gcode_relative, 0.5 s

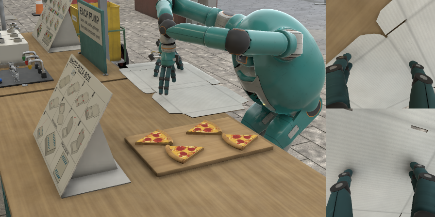R 422 -216 20, -5 0 -100, -98 -22 5, 126, tips 0 -75 146, 12 74 147, -12 74 147. L 546 46 45, -2 -2 -100, -68 -74 3, 126, tips 0 75 146, 12 -74 147, -12 -74 147. Base. Camera 1320 1635 647, -40 -84 -37, -90 43 0

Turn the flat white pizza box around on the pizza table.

T1 M100 (thumb) 0.0 0.1 -1.5
T2 G91 G1 X-37.7 Y42.0 Z0.2 A0.6 B-0.8 C20.5 S126.1
